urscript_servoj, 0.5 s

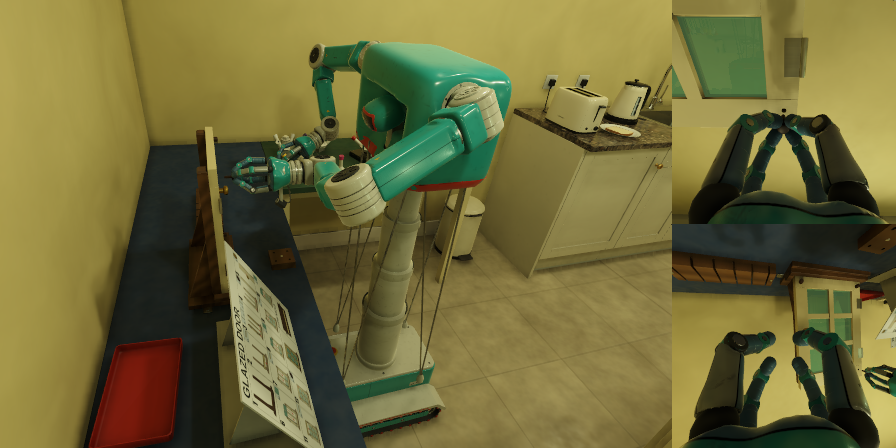R joints 35 80 -102 134 -53 -57 77, 330 -301 989, 85 29 -44, 10 73 67, 30, tips 0 -22 123, 22 0 123, 0 22 123, -22 0 123. L joints 65 30 -91 112 -26 -98 60, 516 80 1139, 100 -1 -1, 0 70 -71, 9, tips 0 11 123, 11 0 122, 0 -12 123, -11 0 123. Torso joints 612. Base. Camera 571 967 1585, -28 -79 -55, -95 29 7
servoj([0.6064, 1.4011, -1.7801, 2.3465, -0.9268, -1.0001, 1.3461]) # right
rq_move(193) # right
set_thumb([0.000, -0.022, 0.123]) # right
set_index([0.022, 0.000, 0.123]) # right
set_middle([0.000, 0.022, 0.123]) # right
set_ring([-0.022, 0.000, 0.123]) # right
servoj([1.1290, 0.5310, -1.5925, 1.9568, -0.4504, -1.7055, 1.0414]) # left
rq_move(237) # left
set_thumb([0.000, 0.011, 0.123]) # left
set_index([0.011, 0.000, 0.122]) # left
set_middle([0.000, -0.012, 0.123]) # left
set_ring([-0.011, 0.000, 0.123]) # left
set_torso([0.612])
set_base([0.000, 0.000, 0.0000])

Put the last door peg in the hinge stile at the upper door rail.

servoj([0.6068, 1.4023, -1.7800, 2.3480, -0.9263, -0.9999, 1.3457]) # right
servoj([1.1469, 0.5386, -1.5949, 1.9321, -0.4311, -1.6776, 1.0596]) # left
rq_move(255) # left
set_thumb([0.000, 0.004, 0.119]) # left
set_index([0.002, 0.001, 0.118]) # left
set_middle([-0.001, -0.001, 0.118]) # left
set_ring([0.000, 0.001, 0.117]) # left
set_base([0.000, 0.000, 0.0001])
